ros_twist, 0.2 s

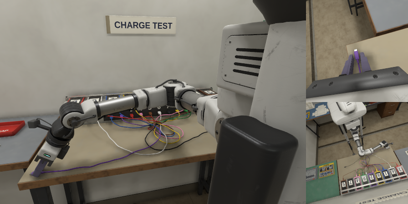R 615 439 17, 12 56 -82, 98 -22 0, 21. Base. Camera 54 271 410, 87 -36 -33, -38 -92 0

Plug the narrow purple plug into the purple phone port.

twist: {linear: {x: -0.002, y: 0.002, z: -0.005}, angular: {x: 0.04, y: 0.01, z: -0.04}}
gripper: {position: 0.021}
cmd_vel: {linear: {x: 0.000, y: 0.000}, angular: {z: 0.00}}
